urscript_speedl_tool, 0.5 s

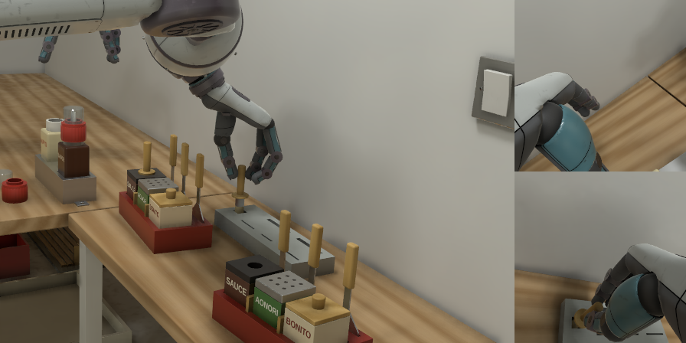R -1 404 1351, 0 100 0, 100 0 9, 16, tips 30 43 154, 30 74 155, 6 85 154. L -354 252 1608, 0 100 0, -90 0 -44, 119, tips 21 14 152, 30 -130 154, 6 -130 154. Base. Camera 516, 2 29 96, 100 -7 0

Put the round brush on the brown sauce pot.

speedl(in_tool([-0.081, -0.003, -0.095, 0.00, 0.00, 0.00]), a=5) # right
rq_move(253) # right
set_thumb([0.000, 0.000, 0.000]) # right
set_index([0.000, 0.000, 0.000]) # right
set_middle([0.000, 0.000, 0.000]) # right
speedl(in_tool([0.000, 0.000, 0.000, 0.00, 0.00, 0.00]), a=5) # left
rq_move(0) # left
set_thumb([0.000, 0.000, 0.000]) # left
set_index([0.000, 0.000, 0.000]) # left
set_middle([0.000, 0.000, 0.000]) # left
set_base([0.000, 0.000, 0.000])
